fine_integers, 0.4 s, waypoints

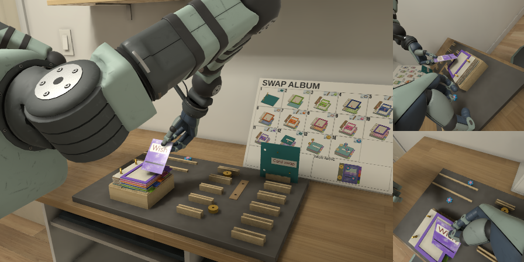R 466 -69 156, -55 55 -63, 78 7 -62, 0, tips 13 34 104, 17 44 106, 3 43 105, -10 42 102. L 457 139 126, 0 -1 -100, 1 100 -1, 24, tips 13 -14 91, 14 -64 91, 5 -36 62, -8 -34 55. Base. Camera -209 -526 470, 83 45 -33, 47 -88 -3
46619,-6910,15624,-16962,-14789,751,0,1269,3407,10439,1721,4368,10593,335,4343,10482,-1037,4238,10176,45738,13887,12570,91,31378,-114,2372,1295,-1396,9094,1357,-6434,9110,529,-3623,6236,-845,-3389,5512,0,0,0

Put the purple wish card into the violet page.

45638,-3970,13883,-15967,-12970,2684,2,1366,4636,9963,1664,3467,10260,335,4143,10382,-1008,4156,10154,45748,13907,12563,90,31385,-100,2406,1300,-1430,9095,1361,-6438,9106,530,-3696,6163,-845,-3347,5465,-1,1,3
